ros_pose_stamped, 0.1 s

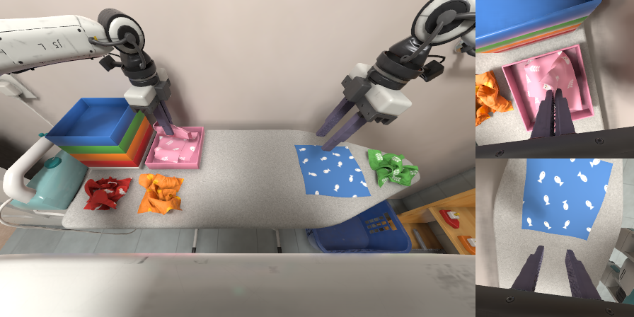R 430 -235 1024, 0 20 -98, -100 -1 0, 40. L 513 221 976, 0 0 -100, 99 -12 0, 3. Base. Head 0 55. Camera 142 0 1344, 57 0 -82, 0 -100 0
right_pose: {position: {x: 0.4298, y: -0.2353, z: 1.0239}, orientation: {x: -0.705, y: 0.701, z: 0.071, w: 0.074}}
right_gripper: {position: 0.0403}
left_pose: {position: {x: 0.5132, y: 0.2205, z: 0.9756}, orientation: {x: 0.748, y: 0.664, z: 0.000, w: 0.001}}
left_gripper: {position: 0.0033}
base: {forward: 0.0000, left: 0.0000, turn_left: 0.000}
head: {pan: 0.001, tilt: 0.959}

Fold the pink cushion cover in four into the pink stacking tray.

right_pose: {position: {x: 0.4298, y: -0.2352, z: 1.0239}, orientation: {x: -0.705, y: 0.701, z: 0.071, w: 0.074}}
left_pose: {position: {x: 0.5187, y: 0.2196, z: 0.9863}, orientation: {x: 0.737, y: 0.676, z: 0.000, w: 0.001}}
left_gripper: {position: 0.0019}
base: {forward: -0.0001, left: 0.0001, turn_left: 0.000}
head: {pan: -0.001, tilt: 0.958}
